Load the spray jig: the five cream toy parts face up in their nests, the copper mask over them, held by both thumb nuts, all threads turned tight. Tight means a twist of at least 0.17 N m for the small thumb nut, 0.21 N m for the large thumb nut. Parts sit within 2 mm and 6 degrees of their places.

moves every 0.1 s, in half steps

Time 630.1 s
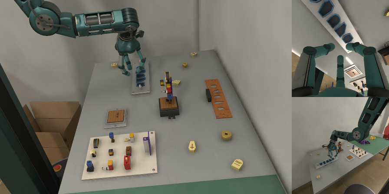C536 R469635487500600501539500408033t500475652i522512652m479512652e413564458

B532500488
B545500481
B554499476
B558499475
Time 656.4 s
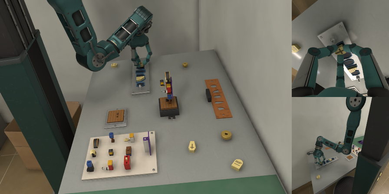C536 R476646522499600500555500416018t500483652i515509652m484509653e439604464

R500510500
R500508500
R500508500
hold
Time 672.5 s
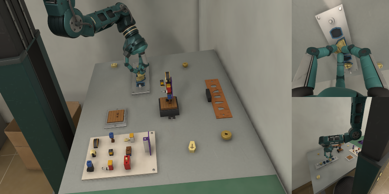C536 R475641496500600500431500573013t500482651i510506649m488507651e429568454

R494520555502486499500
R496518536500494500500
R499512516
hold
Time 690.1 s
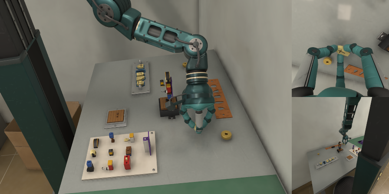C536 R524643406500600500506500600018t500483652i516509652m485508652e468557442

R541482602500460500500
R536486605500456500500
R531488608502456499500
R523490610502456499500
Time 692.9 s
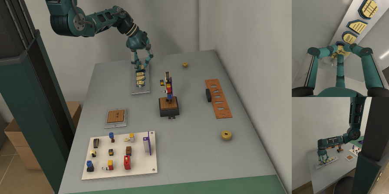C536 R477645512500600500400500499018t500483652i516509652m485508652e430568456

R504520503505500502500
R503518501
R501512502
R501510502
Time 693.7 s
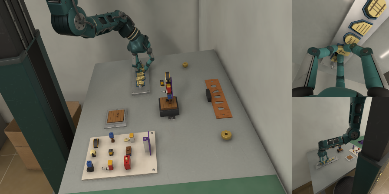C536 R477649513499600502400499499018t500483652i516509652m485508652e431568457

Rt500504498i493497497m507496496
Rt500499500i500500501m500500501
Ri501500500m499500500
Rt500499500i502501500m499501500
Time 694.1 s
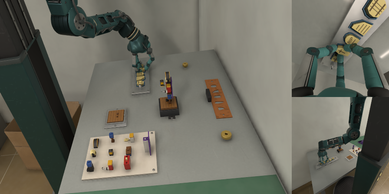C536 R477649513499600502400499499020t500482652i516509652m485509652e431568457

Rt500499500m498501500
hold
Ri502501501
hold
R501498497m497502501
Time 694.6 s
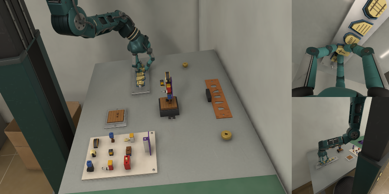C536 R477649513499600502400499499021t500481652i516509651m485509652e431568457

R503488496i503502502
R511472487500504500500
R527454475500508500500i501501501
R543446457498516501500i499500500
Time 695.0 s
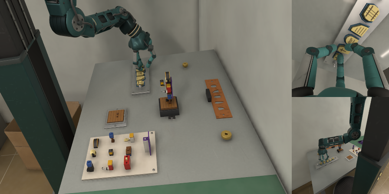C536 R480643510499600503400499502025t500481652i519511653m482510652e429568455

R560446442498530501500t500499500
R571454432498540501500
R578466428497544499500
R581478425497544499500
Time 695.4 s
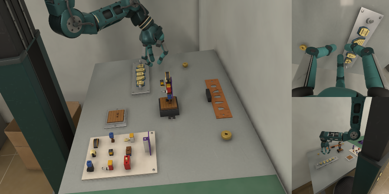C536 R494633496499600502404498528025t500480652i518510653m482510652e429568456

R583488421497544499500t500499501
R583494421497544499500
R583498421497544499500
R585504420497544499500
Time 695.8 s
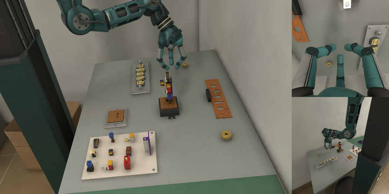C536 R512631479499600502418498557025t500479653i518510653m482510652e438567460

R585508420497544499500
R584512423497544499500
R581518425497544499500
R574526430497538499500
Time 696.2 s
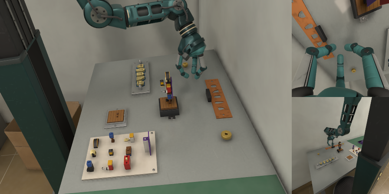C536 R529634463499600501440499580025t500479653i518510653m482510652e456564462

R564534440496528497500
R547534456497516499500
R527530475
R511522490499502498500
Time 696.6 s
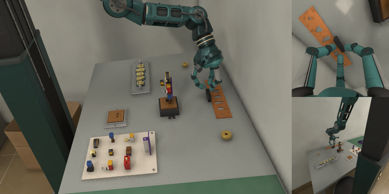C536 R539640453499600500452499588025t500479653i518510653m482510652e471557461

hold
R500502500
hold
hold
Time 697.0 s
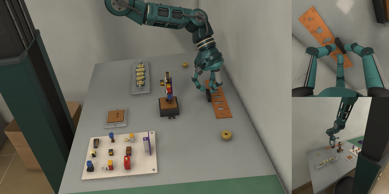C536 R540642452500600500452500588025t500479653i518510653m482510652e472557461

R500482500t500497500i503502500m497502500
R501464502
R505462504500498500500
R508472507
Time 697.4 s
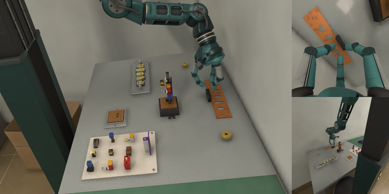C536 R541637453500600500452500588031t500476653i521512653m479512652e470558461

R507486505
hold
hold
hold
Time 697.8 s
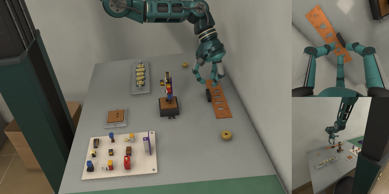C536 R541635453500600500452500588032t500476653i521512653m479512653e470558462

R500500500
R500510500e500510500
R500524500e500524500
R500536500e500536500
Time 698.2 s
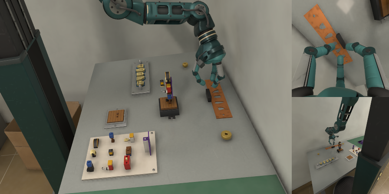C536 R541638453500600500452500588032t500476653i521512653m479512653e470560462

R500534500e500536500
R500522500e500526500
hold
R500500500
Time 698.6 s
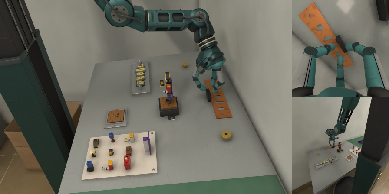C536 R542643453500600500452500588032t500476653i521512653m479512653e470565462

hold
hold
R500516500
R500530500
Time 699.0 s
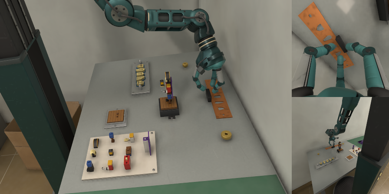C536 R541644453500600500452500588032t500476653i521512653m479512653e471565462

R500532500
R500526500
R500520500
R500514500
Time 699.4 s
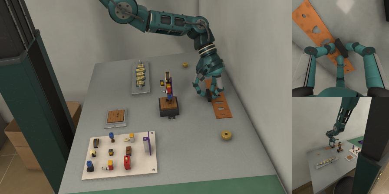C536 R542650453500600500452500588032t500476653i521512653m479512653e474563462

hold
hold
hold
hold
Rt500506500i495497500m504497500
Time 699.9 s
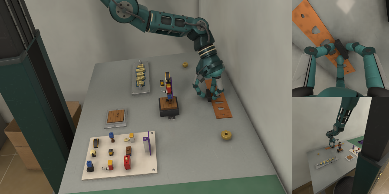C536 R541650453500600500452500588032t500476653i521512653m479512653e474563462

hold
Rt500506500i495497500m505497500
Rt500506500i495497500m505497500
Rt500501500i495497500m505497500
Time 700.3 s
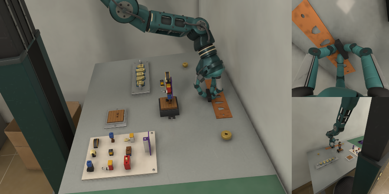C536 R541650453500600500452500588019t500483653i516509653m484509653e474563462

Ri499499499m505497499
Rt500500499m506497499
Rm506497499
Rt500507497i492495496m507496496
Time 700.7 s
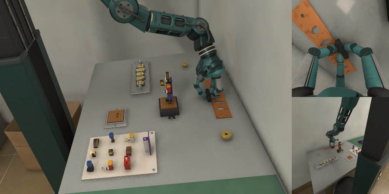C536 R541650453500600500452500588018t500483653i517510653m487507653e474563462

Rt500517492i478487488m519489487
Rt500525485i467481476m529483476
Rt500524484i464479472m530483474
R501494502t500515491i469482479m521488483
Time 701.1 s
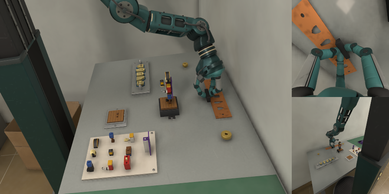C536 R541651453500600500452500588006t500493648i517510653m494504649e474563462

R498486505t500511494i472484482m518490487
R492474515500504500500t500510494
R484462531500508500500
R477454548500522500500t500512492i470483480m519489485
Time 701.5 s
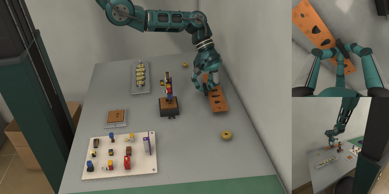C536 R539644458500600500456500590007t500493649i517510653m493504649e470565463

R469456558500544500500t500515491i467481477m522487482
R469460561502560495500t500517489i464479473m525486479
R468466559504566487500t500518488i463479471m526485477
R466472556510568477500
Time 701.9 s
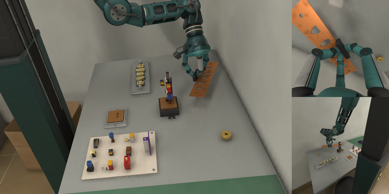C536 R533637471507600501497499600006t500493648i517510653m494504649e467566468

R467474553518566468500
R466476551523562466500
R466478551528560467500
R466480551535560473500
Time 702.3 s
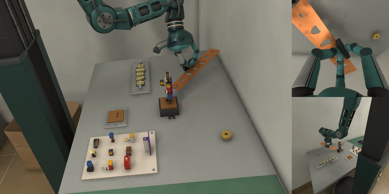C536 R527632481531595508535481592006t500493648i517510653m494504649e454571467

R467480553539560480500
R465482554542558490500
R463484555543558500500
R461486556544558511500
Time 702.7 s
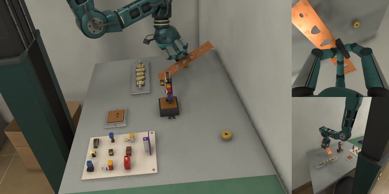C536 R518628494545587519570452554006t500494648i517510653m494504649e446573464

R460488557542558517500
R458490553541556519500
R455494552541556524500
R450496548537558528500
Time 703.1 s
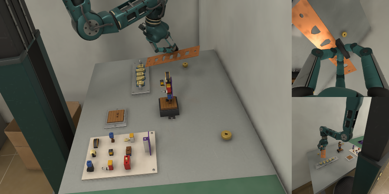C536 R509626506541587526590456505006t500494648i517510653m494504649e442574463

R445498542530558532500
R442500532522558538500
R440504524515560542500
R441508512504560543500
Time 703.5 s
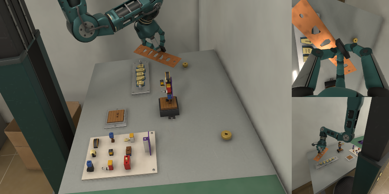C536 R497627512530592524592480465006t500494648i517510653m494504649e438575461

R441514499495560543500
R443518486487560540500
R447522480483560536500
R449526475483556529500
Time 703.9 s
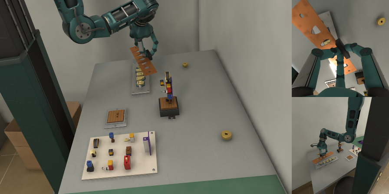C536 R483632509506600505567500425006t500493648i517510653m494504649e435575460

R451530471489544519500
R459528472494530510500
R468522476497516504500
R480514483
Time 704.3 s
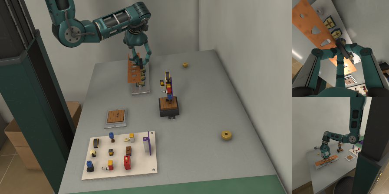C536 R475637504500600501551501414006t500494648i517510653m494504649e428575455

R492506493500502500500
hold
hold
hold
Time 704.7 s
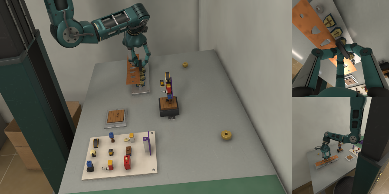C536 R475638503500600501550501414006t500494648i517510653m494504649e427575454

R513502500498500496500
R525504501497502495500
R528506501497502495500
R525506501497502495500
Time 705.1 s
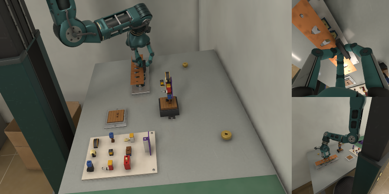C536 R479639503503600499550497413006t500494648i517510653m494504649e429575456

R515508499
R509508500
R504510500499500498500
R502512499
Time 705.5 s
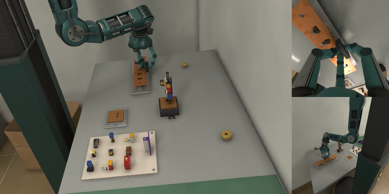C536 R481641503505600498549496413006t500493648i517510653m494504649e430575457

R500514500
R500514500
R500512500
R500512500
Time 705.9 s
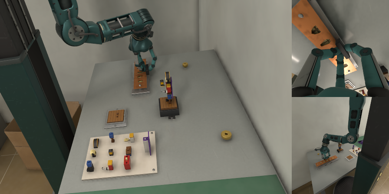C536 R481645503505600498549495413006t500494648i517510653m494504649e430575457

hold
hold
hold
R500500500t500517488i463479472m525485478
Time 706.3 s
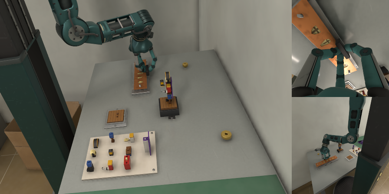C536 R481645503505600498549495413006t500494648i517510653m494504649e431575457

Rt500509493i472484481m517490486
Rt500494501i489494494m499500498
Rt500483504i503502499m486508503
Rt500481505i505503499m483510504
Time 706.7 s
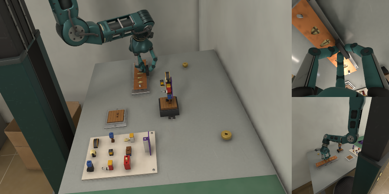C536 R481645503505600498549496413018t500483651i518511652m488507650e431575457

Rt500482504i505503499m483510504
Rt500494501i504502500m491505502
Ri501501500m498501500
Rt500503500m502499500
Rt500502500
